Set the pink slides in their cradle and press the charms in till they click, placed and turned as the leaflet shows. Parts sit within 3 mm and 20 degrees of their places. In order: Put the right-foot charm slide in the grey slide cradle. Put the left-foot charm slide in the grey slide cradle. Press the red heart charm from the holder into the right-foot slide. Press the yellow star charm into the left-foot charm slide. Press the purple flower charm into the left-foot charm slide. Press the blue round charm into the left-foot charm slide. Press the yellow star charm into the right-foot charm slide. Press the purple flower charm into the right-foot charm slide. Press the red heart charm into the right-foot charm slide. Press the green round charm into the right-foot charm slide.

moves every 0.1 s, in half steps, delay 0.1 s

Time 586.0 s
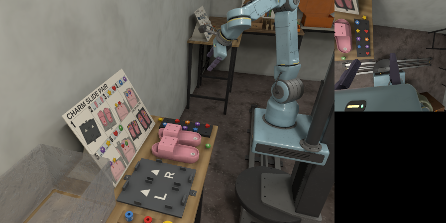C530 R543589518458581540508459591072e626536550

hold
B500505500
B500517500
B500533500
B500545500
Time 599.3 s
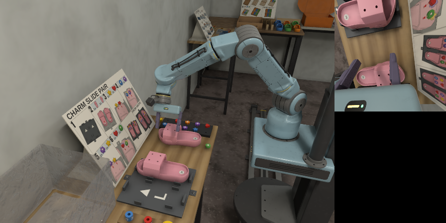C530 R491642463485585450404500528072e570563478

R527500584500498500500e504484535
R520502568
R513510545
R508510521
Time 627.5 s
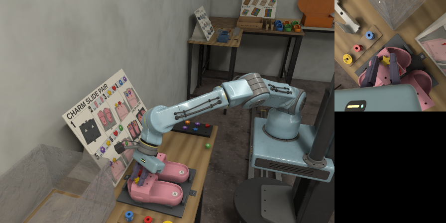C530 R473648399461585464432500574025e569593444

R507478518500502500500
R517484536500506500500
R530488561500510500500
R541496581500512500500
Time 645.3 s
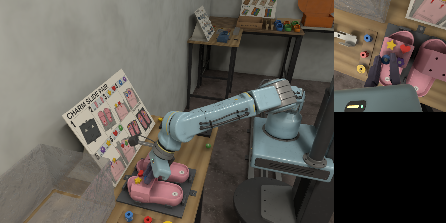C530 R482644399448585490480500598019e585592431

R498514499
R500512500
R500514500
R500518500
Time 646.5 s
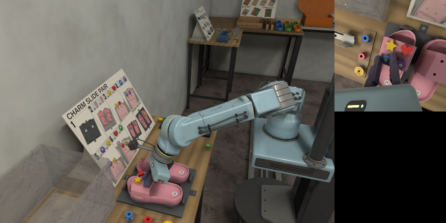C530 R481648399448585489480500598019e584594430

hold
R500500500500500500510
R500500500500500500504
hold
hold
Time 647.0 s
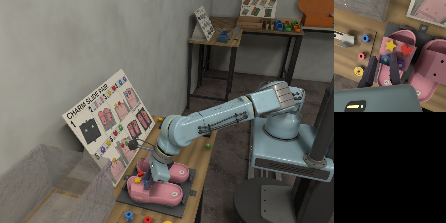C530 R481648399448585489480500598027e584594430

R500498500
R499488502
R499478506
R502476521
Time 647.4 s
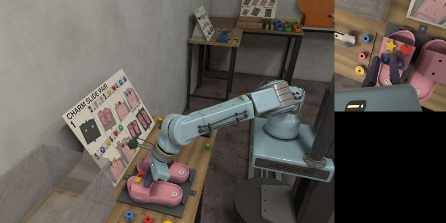C530 R481646399448585489480500598024e584593430

R505482539500502500500
R508490567500504500500
R511496590501504498500
R511500603501504498500
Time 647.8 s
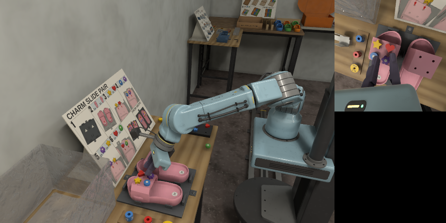C530 R482643410448585490482500598024e586587432

R511500603500506500500
R512500606500506500500
R512498606500504500500
R512500608500504500500
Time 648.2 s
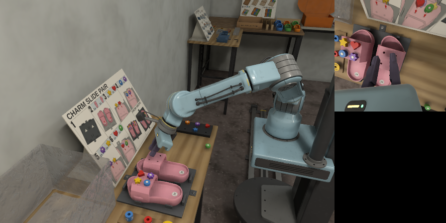C530 R485643433448585492485500599024e588576439

R511500603501506498500
R511500605501506498500
R511498605500506500500
R512498608500506500500
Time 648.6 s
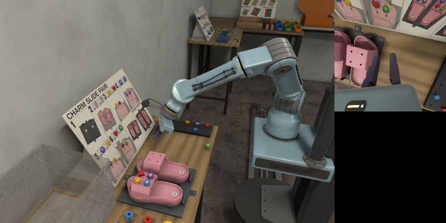C530 R487643453448585494488500599024e587566450

R513500604
R512500606501504498500
R511500605500506500500
R511502603500506500500
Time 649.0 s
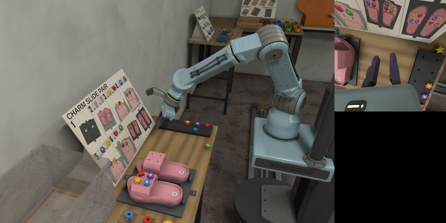C530 R489643477448586496492500600024e584559462

R512506606
R511516603500504500500
R510528601500506500500
R510540592501506498500e466510546
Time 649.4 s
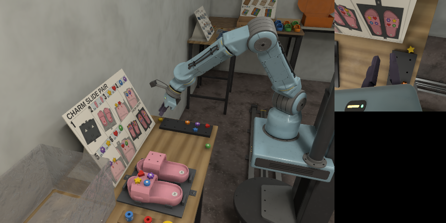C530 R492645500448585497495500600024e580555476

R508546580500504500500e464516543
R506540555500502500500e472514534
R504528535500502500500e480510522
R502518514e487506510
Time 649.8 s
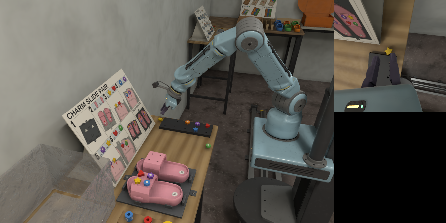C530 R493654517448586499498500600024e573558485

R500510504e494502504
hold
R500502500
hold
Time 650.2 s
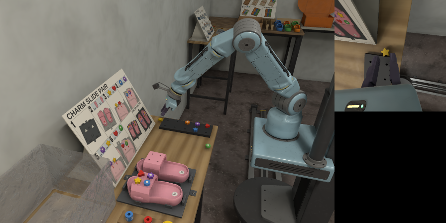C530 R493656518449586499499500600024e571559487

hold
R492518499500500500505
R484534497
R481538498
R486528498
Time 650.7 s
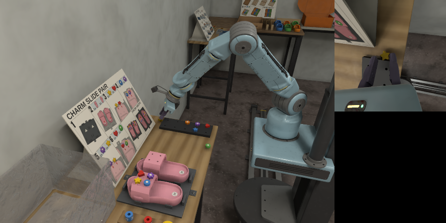C530 R492660518449586499499500600029e568561487

R491516496
hold
R500500496
hold
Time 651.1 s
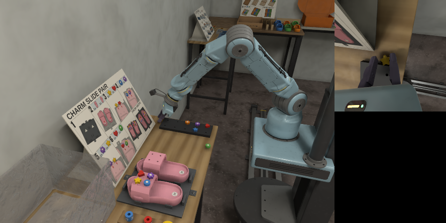C530 R490664518449586499499500600029e565564487

hold
hold
hold
R500500500500500500471
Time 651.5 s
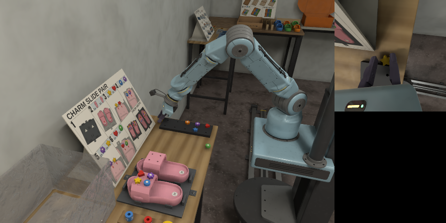C530 R489664517449586499499500600029e565564486

hold
hold
hold
hold
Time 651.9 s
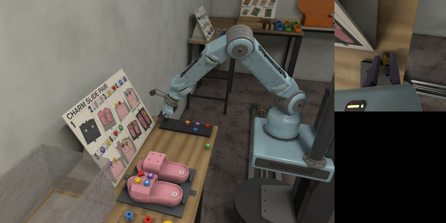C530 R489664517449586499499500600022e565564486

hold
R500494500
R502484501
R501474494500498500500
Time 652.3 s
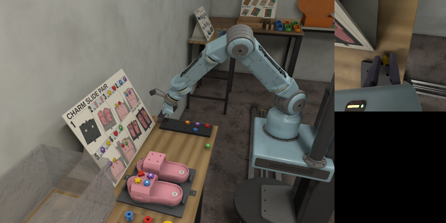C530 R490663517449586499499500600021e566564486

R497466481500492500500
R495460461500484500500
R494454434500476500500
R493450416500472500500
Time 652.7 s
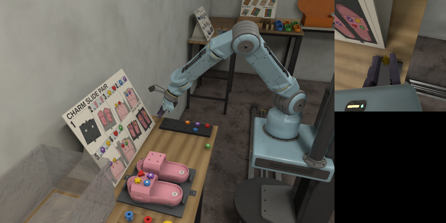C530 R489655511449586495490500599021e570560485

R492450409500470500500
R492454409500468500500
R492462405500466500500
R492468398500466500500
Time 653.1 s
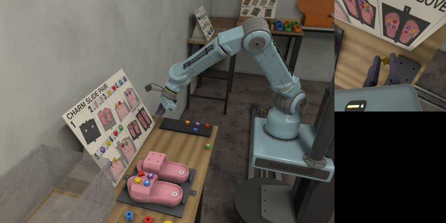C530 R488645491451586483467500594021e576556480

R491478396498466499500
R492486394498466499500e501512472
R493494396500466500500e496516470
R494498395499466502500e493518471
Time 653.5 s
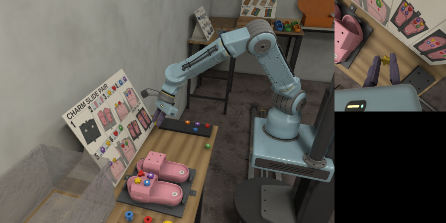C530 R486640469458586471444500583021e578557475

R492500394499468502500e488522473
R492500398500470500500e487524475
R494500404498470499500e484526476
R493502421498474499500
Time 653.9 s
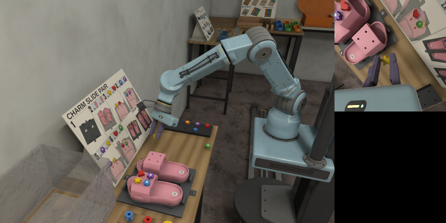C530 R485640446466586462426500567021e576562468

R497506446500482500500
R498508471
R499508488500496500500
R499504497
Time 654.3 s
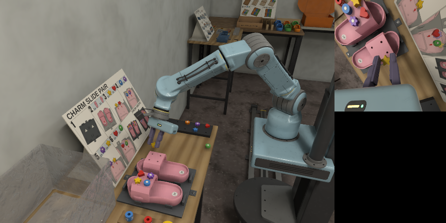C530 R484642435470586459419500558021e574566465

hold
hold
R500502500
hold
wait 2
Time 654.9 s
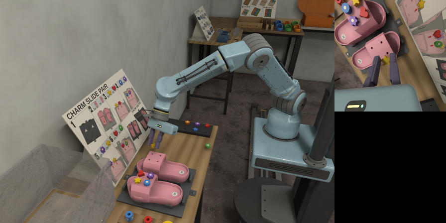C530 R484642435471586458418500558021e573567465

R494508493500504500500
R490516487500506500500
R492520488
R496516494500502500500
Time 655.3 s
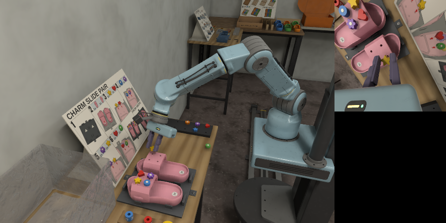C530 R483644434470586459420500560021e573568463

R498512499
R498512499
R500514500
R500518500
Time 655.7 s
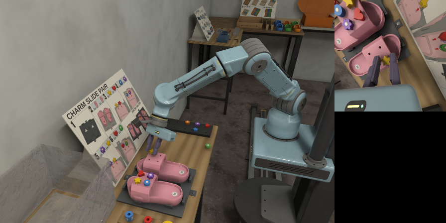C530 R482647433469586459420500560021e572570462

R500518500
R500524500
R502526501
hold
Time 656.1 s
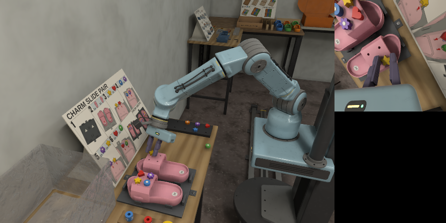C530 R482648433469585458420500560021e571570462

R503514499
R503504497
R503502497
hold
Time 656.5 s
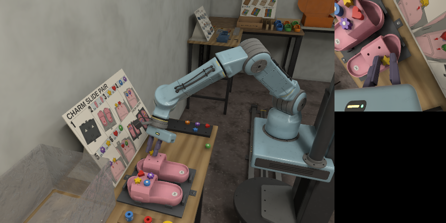C530 R483648433469586459420500560021e571570462

hold
R500502500501500498510
R500502500501500498505
R500500500
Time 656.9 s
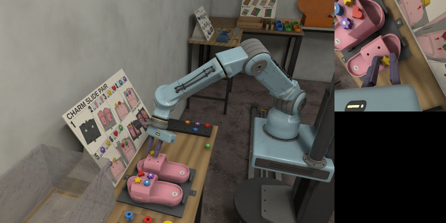C530 R483649433469586459420500560028e571570462

hold
R500498500
R499488502
R500478504
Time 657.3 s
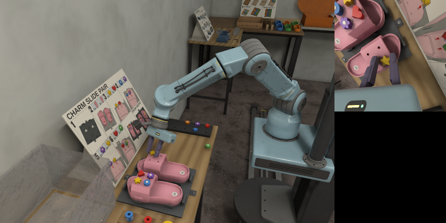C530 R483648433470586459420500560026e571570462

R510478517500502500500
R524482535500504500500
R541488560500506500500
R555496579500510500500
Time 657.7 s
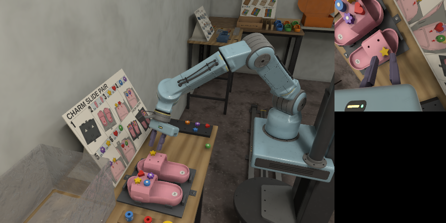C530 R486644438469586460422500562026e574566464

R562500588502510501500
R564500589503510499500
R563500591501512498500
R562500593501512498500
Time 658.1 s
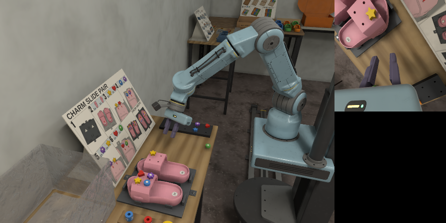C530 R498644455466586463426500567026e583555473

R564500594501510498500
R563500591501510498500e537468540
R565500592503512499500
R564500589503512499500
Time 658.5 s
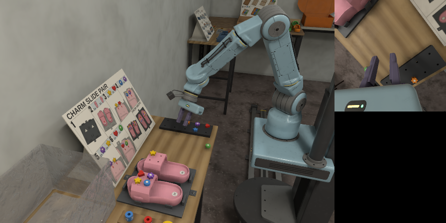C530 R513644478463587466432500574026e591546484

R563506591501510498500
R561518590501510498500
R557532584501512498500
R549542572501510498500
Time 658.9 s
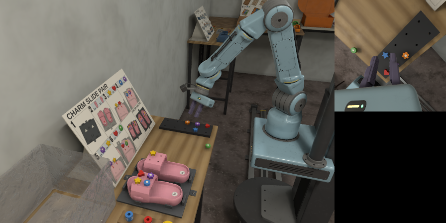C530 R527646498461587470439500579026e597541493

R534542552501508498500
R519532530
R510520513
R503510503
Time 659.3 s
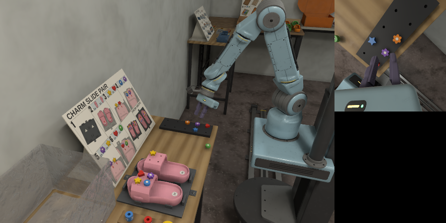C530 R533654507460587472442500582026e594542498

hold
hold
R500500500
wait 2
R498520495500504500503e482510486
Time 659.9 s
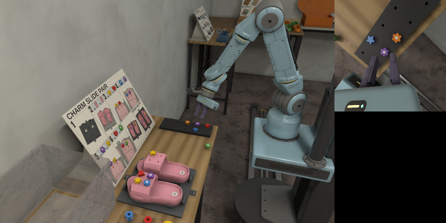C530 R534655507461588472442500582026e592543498

R496538489502508501500e465520480
R491540485e462522483
R491528490500502500500e468518488
R495516491
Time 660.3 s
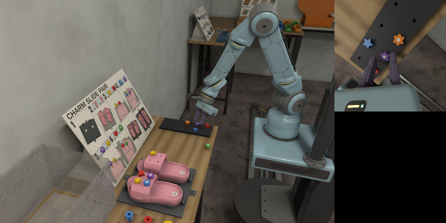C530 R533662505460588474445500584029e587546495

R501506494
hold
R500500500
hold
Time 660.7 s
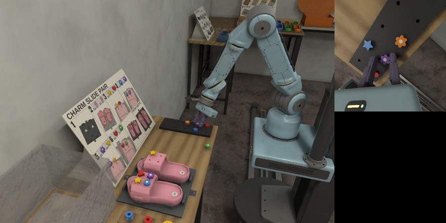C530 R532663504460588474446500584029e585548494

hold
R500500500500500500470
hold
hold
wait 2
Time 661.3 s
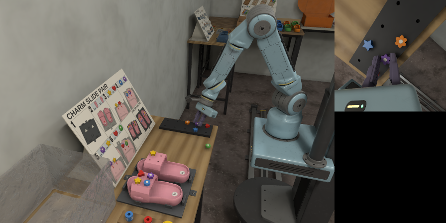C530 R532663504460588474446500584022e584548494

hold
R500494500
R500482500
R496472494
